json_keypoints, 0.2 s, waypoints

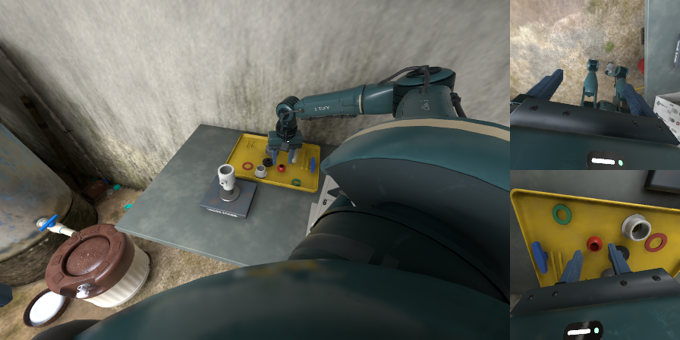R 390 -503 837, 0 0 -100, 65 76 0, 47. L 313 163 1096, 0 0 -100, 0 -100 0, 110. Base. Head -45 46. Camera 86 -57 1335, 49 -49 -72, -71 -71 0
{"right": {"points": [390.2, -502.7, 956.6, 367.8, -528.2, 836.7, 411.6, -477.6, 836.4]}, "left": {"points": [312.8, 162.7, 1216.4, 312.8, 97.5, 1096.5, 312.8, 227.5, 1096.3]}, "base": [0.0, 0.0, 0.000], "head": [-0.784, 0.804]}

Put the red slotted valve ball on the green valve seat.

{"right": {"points": [389.4, -502.0, 946.4, 363.9, -520.5, 826.5, 413.8, -483.7, 826.3]}, "base": [-0.1, 0.1, 0.000]}
